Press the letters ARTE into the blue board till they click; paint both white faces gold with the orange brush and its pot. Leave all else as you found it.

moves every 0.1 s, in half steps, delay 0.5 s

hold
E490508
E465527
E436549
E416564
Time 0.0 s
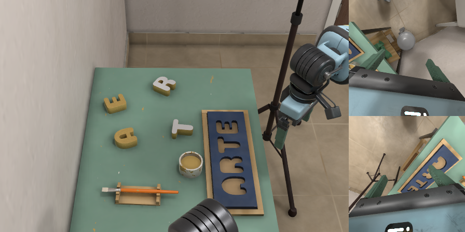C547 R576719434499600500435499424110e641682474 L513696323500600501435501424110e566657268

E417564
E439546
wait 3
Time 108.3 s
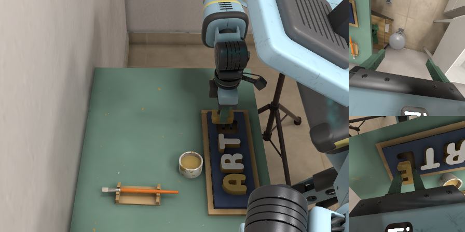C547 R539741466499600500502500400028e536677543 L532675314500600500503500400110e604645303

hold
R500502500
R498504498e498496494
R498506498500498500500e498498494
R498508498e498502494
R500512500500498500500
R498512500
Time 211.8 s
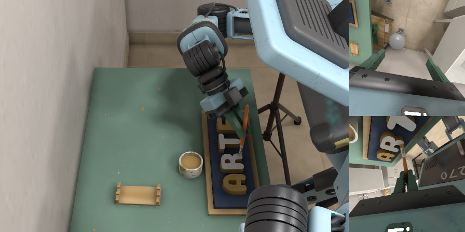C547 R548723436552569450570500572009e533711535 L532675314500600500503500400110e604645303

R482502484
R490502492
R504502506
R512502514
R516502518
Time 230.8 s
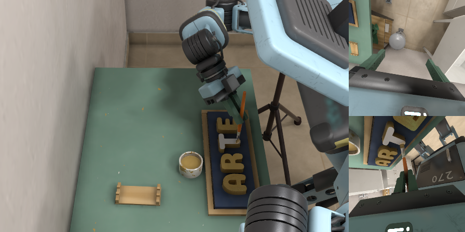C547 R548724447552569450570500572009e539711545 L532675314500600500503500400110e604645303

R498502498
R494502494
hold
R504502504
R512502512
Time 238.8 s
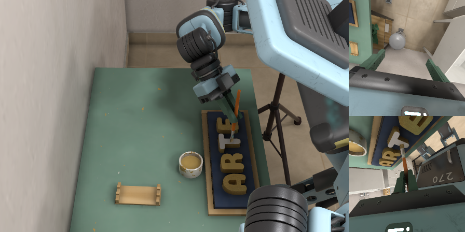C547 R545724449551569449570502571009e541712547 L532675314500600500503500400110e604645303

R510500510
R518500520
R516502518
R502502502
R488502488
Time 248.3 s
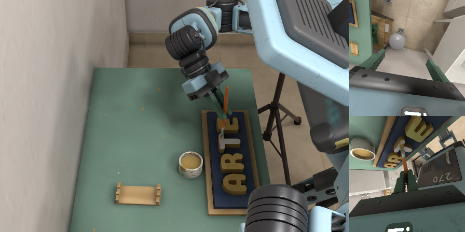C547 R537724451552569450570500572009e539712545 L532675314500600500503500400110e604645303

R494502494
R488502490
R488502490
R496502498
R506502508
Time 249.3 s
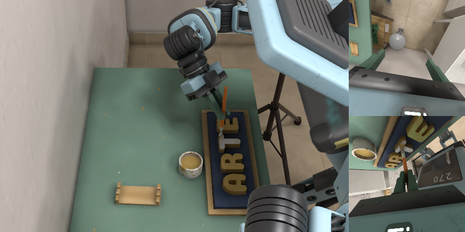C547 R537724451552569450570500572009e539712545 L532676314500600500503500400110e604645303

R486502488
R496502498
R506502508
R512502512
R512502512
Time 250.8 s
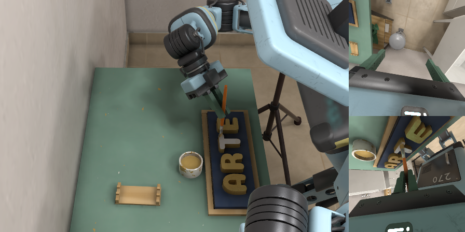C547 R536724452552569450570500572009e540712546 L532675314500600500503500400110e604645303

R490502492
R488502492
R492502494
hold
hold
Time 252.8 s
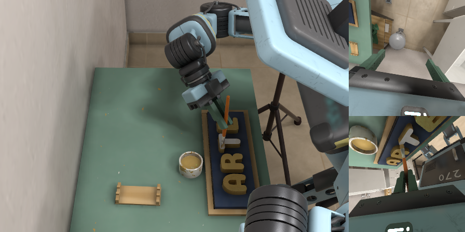C547 R538723443552569450570500572009e535712538 L532675314500600500503500400110e604645303

R500502500
R500502498500500502500
R498502496
R498502498
R502502504
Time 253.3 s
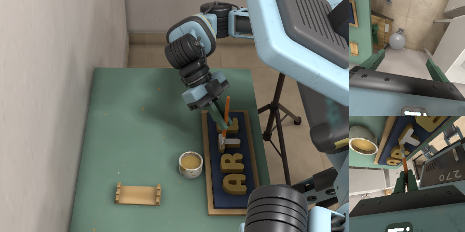C547 R537724443552569450570500572009e535712538 L532675314500600500503500400110e604645303

R506502510
R510502512
hold
R498502498
R490502492
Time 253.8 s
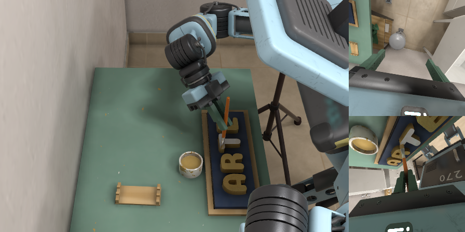C547 R537724442551570450570500572009e535712538 L532675314500600500503500400110e604645303

R486502488
R492502494
R504502504
R510502510
R512502514
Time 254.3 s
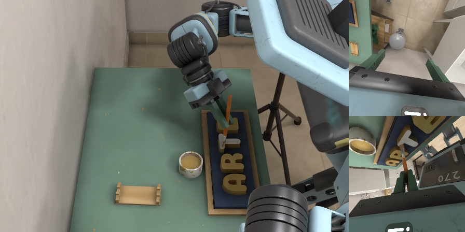C547 R538724444551569450570500572009e536712540 L532675314500600500503500400110e604645303

hold
R498502498
R490502492
R488502488
hold
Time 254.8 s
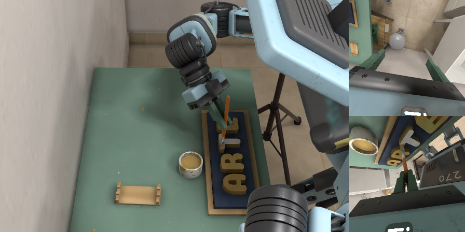C547 R538724443551570449570501571009e535712540 L532675314500600500503500400110e604645303

R502502502
R508502510
R512502514
hold
R498502498
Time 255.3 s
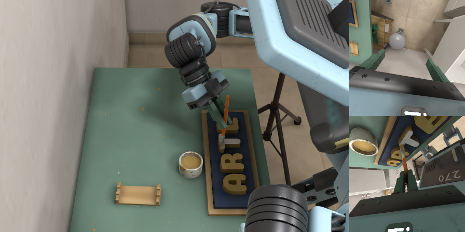C547 R537724443552570450570500572009e535712538 L532675314500600500503500400110e604645303

R490502490
R486502486
R492502492
R502502502
R510502510
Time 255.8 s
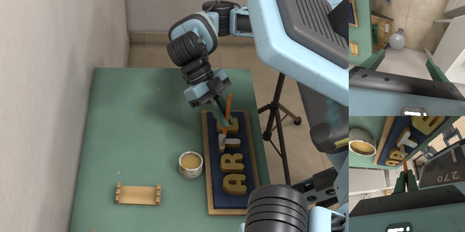C547 R538724445551569449570501571009e536712540 L532675314500600500503500400110e604645303

R514502514
hold
R498502498
R490502492
R486502488
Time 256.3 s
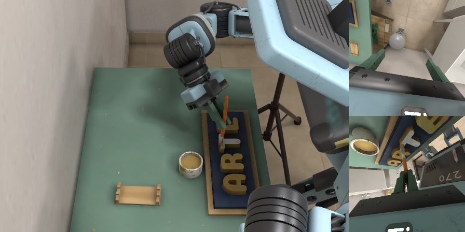C547 R537724444551569449570501571009e536712540 L532676314500600500503500400110e604645303

hold
R502502502
R510502512
R514502516
hold
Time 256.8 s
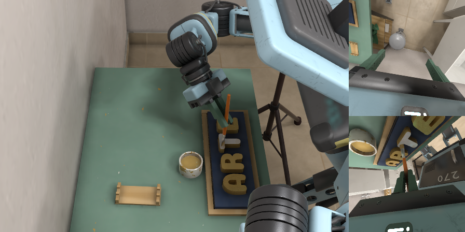C547 R538724444552569450570500572009e536712540 L532675314500600500503500400110e604645303

R498502498
R492502492
R488502488
R490502490
hold
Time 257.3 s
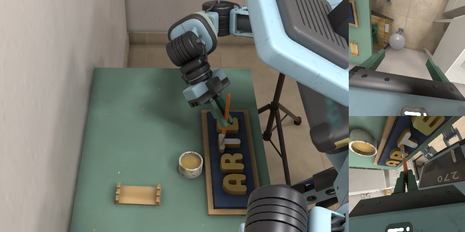C547 R538724445551570449570501571009e537712541 L532675314500600500503500400110e604645303

hold
hold
R496496498
R488490492
R474482481
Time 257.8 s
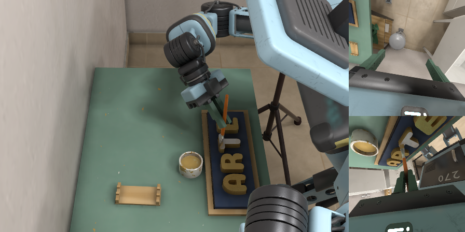C547 R537724444552569450570500572009e535712539 L532675314500600500503500400110e604645303

R461478473
R445482463
R435490456
R439502460
R451512467
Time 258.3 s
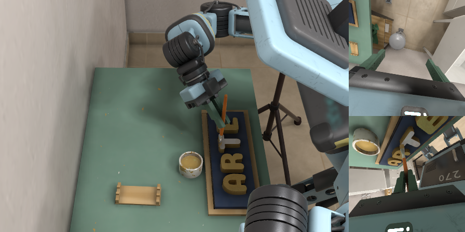C547 R535722443551570450570500572009e533711537 L532675314500600500503500400110e604645303

R468524479
R482532490
R492534496
R500530498
R502522500
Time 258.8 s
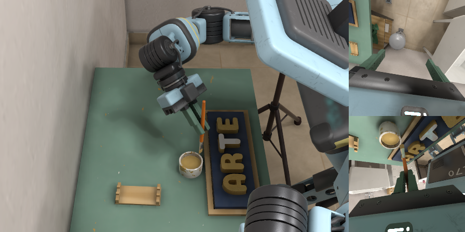C547 R521719433552569450570500572009e528708525 L532676314500600500503500400110e604645303

R500514502
hold
R500498500
R500490500
R500484500
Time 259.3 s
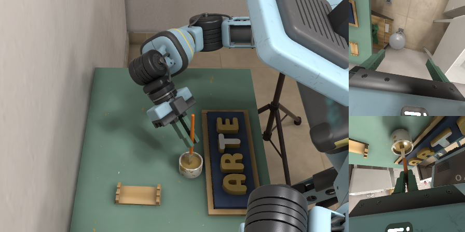C547 R516727430551569450570500572009e527711521 L532675314500600500503500400110e604645303

R502478500
R504472502
R516470508
R532470517
R553476529
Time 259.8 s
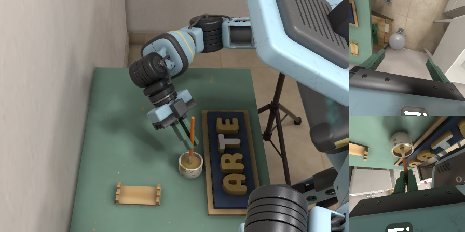C547 R516728430551570450570500572009e527711522 L532675314500600500503500400110e604645303

R571484540500500498500
R583492544
R587500546
R579510542
R565516536
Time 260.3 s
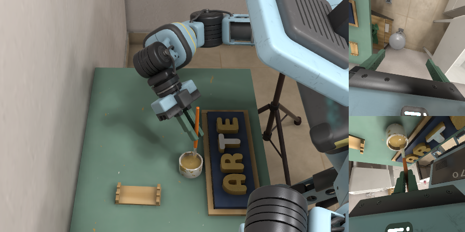C547 R520721432551570450570501571009e527708524 L532676314500600500503500400110e604645303

R543518523
R524516513
R510512506
R504508502
R500504500
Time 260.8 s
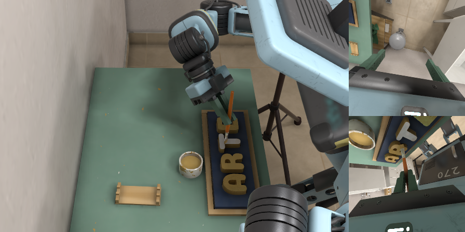C547 R543720445551570449570500571009e537711543 L532675314500600500503500400110e604645303

hold
hold
hold
hold
hold
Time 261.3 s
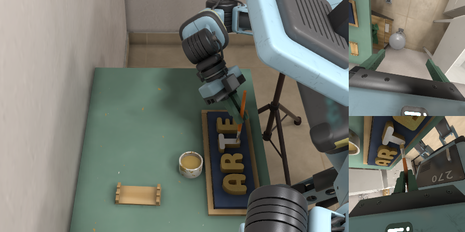C547 R548724447552569450570500572009e539713545 L532675314500600500503500400110e604645303

R498502498
R494502494
R496502496
R504502506
R510502512
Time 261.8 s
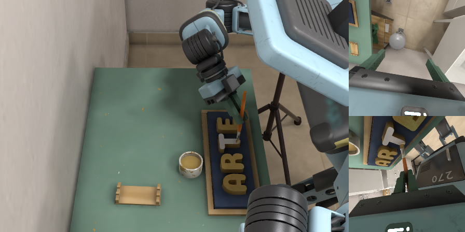C547 R548724447552569450570500572009e539713545 L532675314500600500503500400110e604645303

R512502514
R508502508500500500500
R496502496
R488502488
R484502484
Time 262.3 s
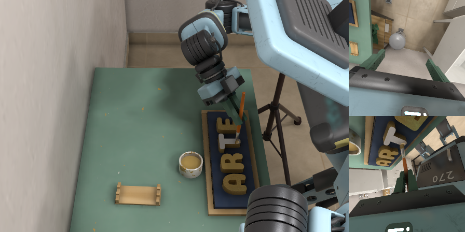C547 R547724447552569449570500571009e539713545 L532676314500600500503500400110e604645303

R490502492
R504502504
R512502514
R516502518
R508502510
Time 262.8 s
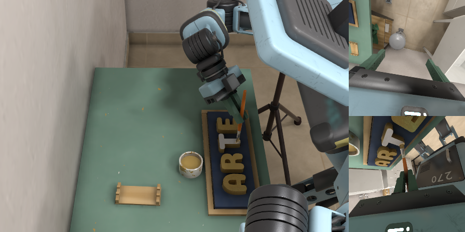C547 R547724447552569449570500571009e539713545 L532675314500600500503500400110e604645303

R496502496
R486502486
R482502482
hold
R504502504
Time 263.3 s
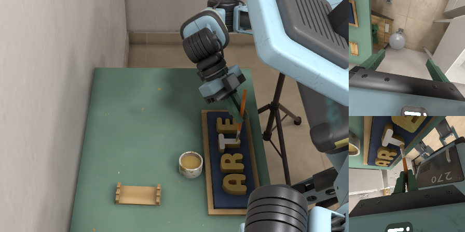C547 R549724449551569449570501571009e541713547 L532675314500600500503500400110e604645303

R514502514
R518502518
hold
R496502496
R484502486
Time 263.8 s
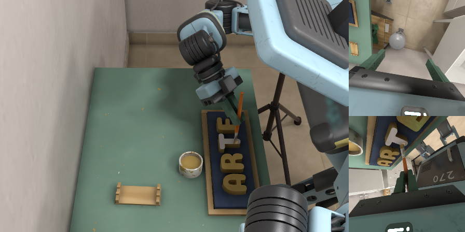C547 R546724447552569450570500572009e539713544 L532676314500600500503500400110e604645303

R480502482
hold
R504502504
R512502514
R516502518
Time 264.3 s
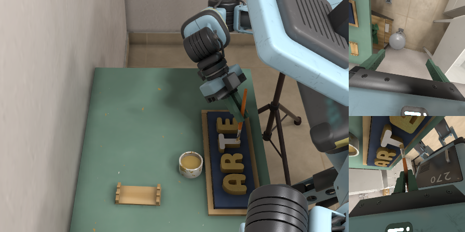C547 R548724449551569449570500571009e540713547 L532675314500600500503500400110e604645303

hold
R496502496
R486502486
R482502482
R488502490
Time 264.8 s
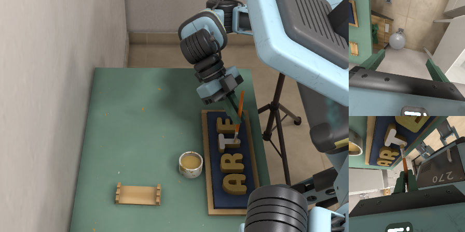C547 R547724448551569449570501571009e540713546 L532676314500600500503500400110e604645303

R502502504
R512502514
R516502518
hold
R494502496
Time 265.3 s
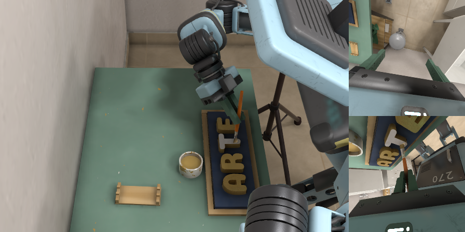C547 R546724447552569450570500572009e539713544 L532675314500600500503500400110e604645303

R484502486
R478502479
hold
R502502504
R514502516
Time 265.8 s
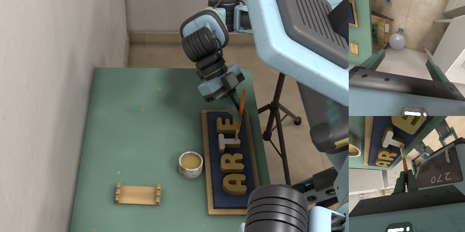C547 R547724450551569449570501571009e541713547 L532675314500600500503500400110e604645303

R518502520
R510502510
R496502494
R484502484
R480502480
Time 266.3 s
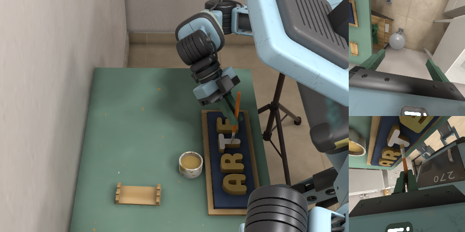C547 R545724448551569449570501571009e540713546 L532676314500600500503500400110e604645303

hold
R502502504
R512502514
R518502518
hold
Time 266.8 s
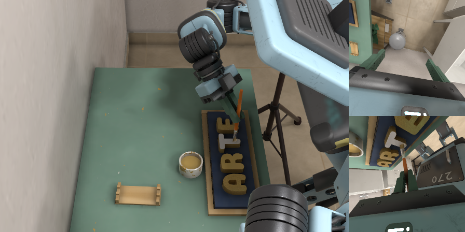C547 R545724448552569450570500572009e539713545 L532675314500600500503500400110e604645303

R496502496
R484502486
R480502480
hold
R502502502
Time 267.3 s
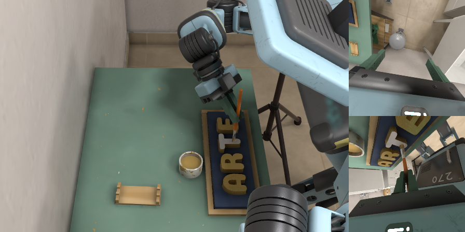C547 R546724449551569449570501571009e540713547 L532675314500600500503500400110e604645303

R512502514
R518500520
R510502512
R494502494
R488502488
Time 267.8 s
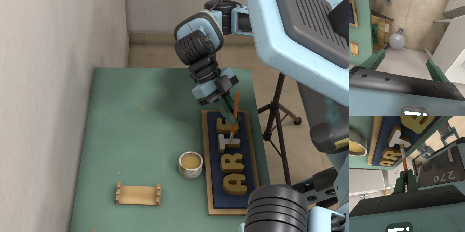C547 R543724447552569450570500572009e538713544 L532676314500600500503500400110e604645303

hold
hold
hold
R494502494
R486502486
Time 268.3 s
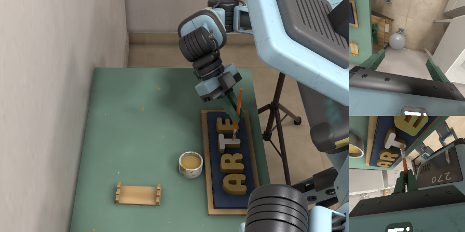C547 R545724449552569449570500571009e540713546 L532675314500600500503500400110e604645303

R490502490
R504502504
R516502514
R520502520
hold
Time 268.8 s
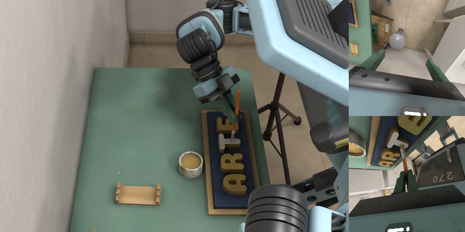C547 R544724448552569449570500571009e538713544 L532675314500600500503500400110e604645303

R494502496
R484502484
R479502477
hold
R502502504
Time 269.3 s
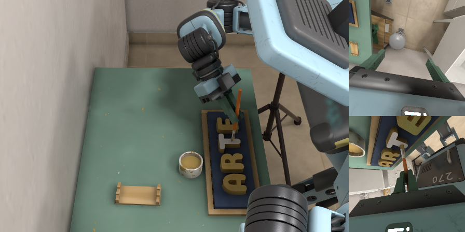C547 R546724450551569449570501571009e541713547 L532675314500600500503500400110e604645303

R514502516
R520502520
hold
R494502496
R482502484
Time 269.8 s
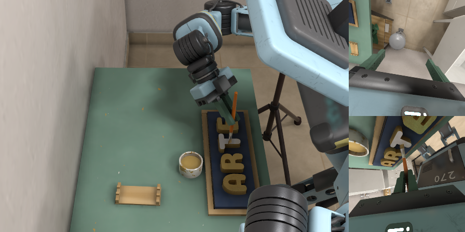C547 R542724447552569450570500572009e538713543 L532676314500600500503500400110e604645303

R478502479
hold
R504502504
R514502514
R518502520
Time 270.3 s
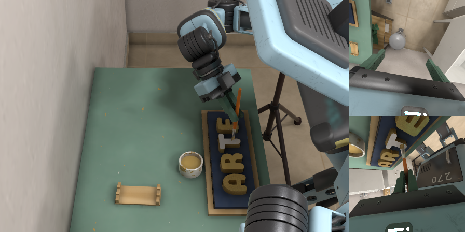C547 R545724449551569449570500571009e540713546 L532675314500600500503500400110e604645303

R510502512
R494502496
R480502484
R477502477
R484502488
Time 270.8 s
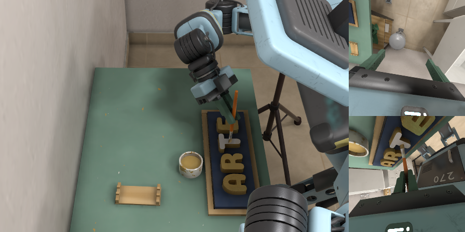C547 R544724449551569449570501571009e540713546 L532675314500600500503500400110e604645303

R500500504
R508500516
R512502518
R506502510
R492502494
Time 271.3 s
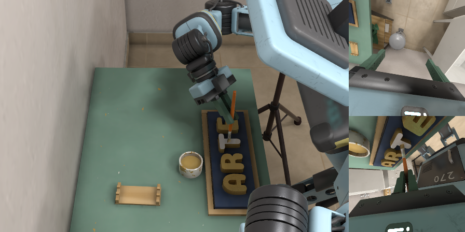C547 R541724447552569450570500572009e538713543 L532675314500600500503500400110e604645303

R480502484
R476502479
R477502477
R477502477
hold
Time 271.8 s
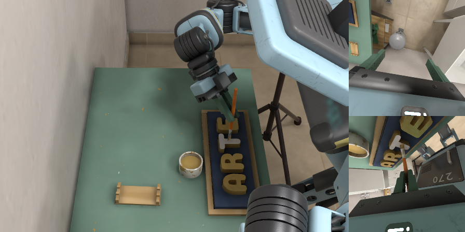C547 R542724450551569449570501571009e540713546 L532675314500600500503500400110e604645303

R504502504
R516502516
R520502520
R522502521
R522502521
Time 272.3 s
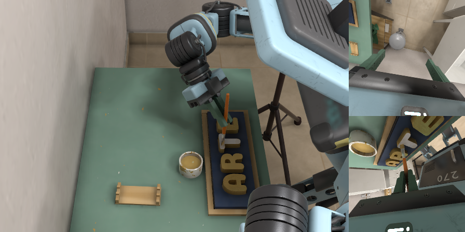C547 R537724445552569449570500572009e536713540 L532675314500600500503500400110e604645303

hold
R496502496
R484502486
R480502480
R480502480
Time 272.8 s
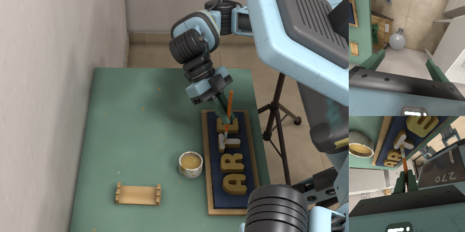C547 R540724448551569449570501571009e539713544 L532675314500600500503500400110e604645303

R478502479
hold
R502502504
R514502514
R520502520
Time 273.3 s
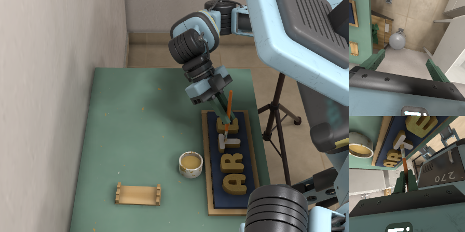C547 R539724447552569449570500571009e538713543 L532675314500600500503500400110e604645303

R520502520
R520502518
R512502510
R496502496
R486502488
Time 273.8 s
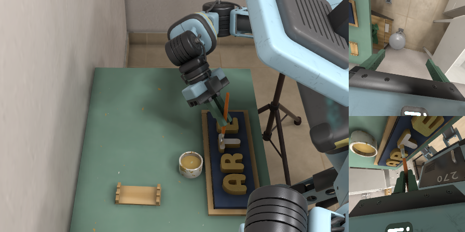C547 R538724446551569449570501571009e537713542 L532676314500600500503500400110e604645303

R480502484
R480502482
R482502482
R490502492
R506502508
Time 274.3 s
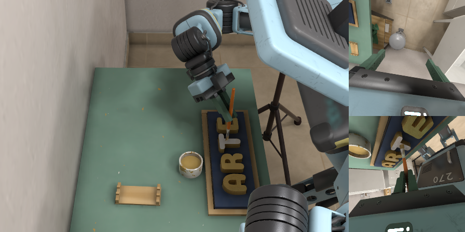C547 R541724449551569449570500571009e539713545 L532675314500600500503500400110e604645303

R512502514
R510502510
hold
hold
hold
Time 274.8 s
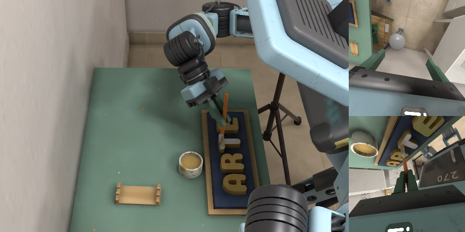C547 R537724446552569449570500572009e536713541 L532675314500600500503500400110e604645303

R506500506
R514502516
hold
R496502498502498498500
R482502486
